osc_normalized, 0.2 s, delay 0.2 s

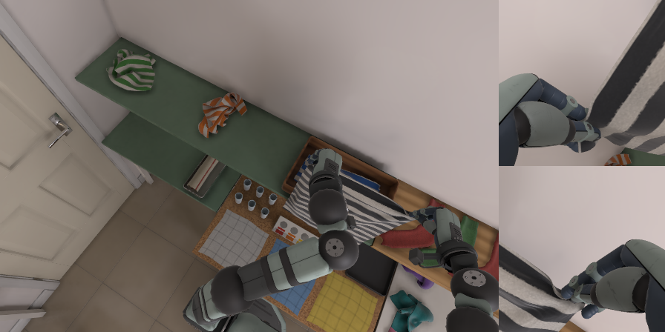R 493 -107 810, 29 35 -89, 95 0 31, 0, tips 10 43 103, 18 39 104, 3 45 109, -11 38 102. L 492 138 807, 29 31 -90, -95 -1 -31, 0, tips 11 -37 105, 18 -43 106, 4 -43 106, -10 -38 102. Base. Camera 133 167 1431, 39 17 -91, 50 -86 6

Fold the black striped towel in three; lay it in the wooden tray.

[0.000, -0.009, 0.068, -0.005, -0.085, -0.033, 1.00, 0.000, 0.000, 0.000, 0.000, 0.000, 0.000, 0.000, 0.000, 0.000, 0.000, 0.000, 0.000, 0.000, 0.004, 0.063, -0.005, -0.084, -0.001, 1.00, 0.000, 0.000, 0.000, 0.000, 0.000, 0.000, 0.000, 0.000, 0.000, 0.000, 0.000, 0.000, 0.000, 0.000, 0.000]
